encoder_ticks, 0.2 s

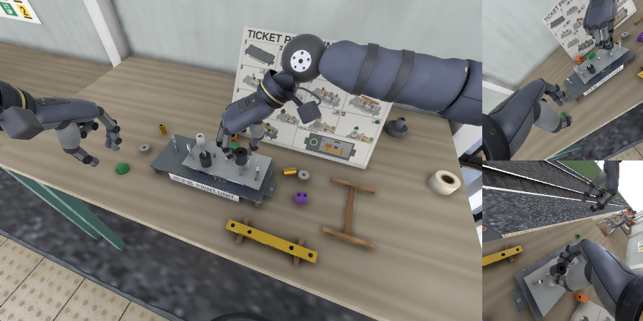R joints 94 32 -91 99 113 -59 -37, 480 -9 992, 1 1 -100, -15 99 0, 20, tips 15 30 124, 24 65 125, 7 64 125, -10 43 56, -22 42 51. L joints 71 81 -52 134 83 -72 29, 430 251 1051, 0 0 -100, -91 42 0, 28, tips 15 -25 125, 24 -68 125, 6 -68 125, -10 -40 66, -21 -39 60. Torso joints 667. Base. Head 0 50. Camera 139 -11 1375, 64 1 -77, 0 -100 -1
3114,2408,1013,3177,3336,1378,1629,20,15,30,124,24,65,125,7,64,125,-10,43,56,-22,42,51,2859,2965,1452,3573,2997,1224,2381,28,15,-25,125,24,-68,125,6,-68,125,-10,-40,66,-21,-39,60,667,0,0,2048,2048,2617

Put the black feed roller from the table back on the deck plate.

3111,2410,1009,3186,3322,1388,1632,5,16,47,119,23,58,123,6,55,121,-10,43,55,-21,41,51,2859,2964,1451,3572,2996,1224,2381,28,16,-25,125,24,-68,125,6,-68,125,-10,-40,66,-21,-39,60,667,0,0,2048,2048,2617
